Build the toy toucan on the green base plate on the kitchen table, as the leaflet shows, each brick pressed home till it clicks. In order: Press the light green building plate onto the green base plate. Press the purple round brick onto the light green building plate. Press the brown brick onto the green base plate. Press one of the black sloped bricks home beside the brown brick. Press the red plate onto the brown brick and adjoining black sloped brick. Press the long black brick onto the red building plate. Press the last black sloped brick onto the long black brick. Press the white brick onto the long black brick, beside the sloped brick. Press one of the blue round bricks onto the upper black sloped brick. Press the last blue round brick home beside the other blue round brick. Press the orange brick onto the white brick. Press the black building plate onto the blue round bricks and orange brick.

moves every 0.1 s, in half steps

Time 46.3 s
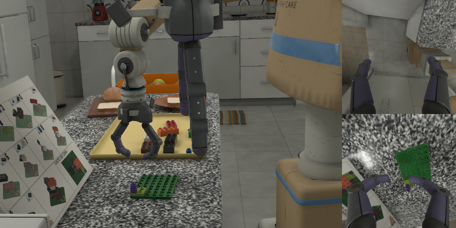C515 R477597533499600500587501452039t500472630i500528630e502501573 L504533385500600500496500600126t500575646i500426647e531438430

R511502618499468498500
R511500616499468498500e522482586
R510500614500468500500e527480580
R512500613500470500500
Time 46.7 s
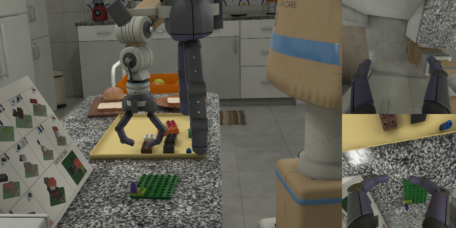C515 R479598557500600499596500473039t500472630i500528630e507498593 L504533385500600500496500600126t500575646i500426647e531438430

R511502612502472499500
R509502601502476499500
R508506587500482500500
R509510572500486500500
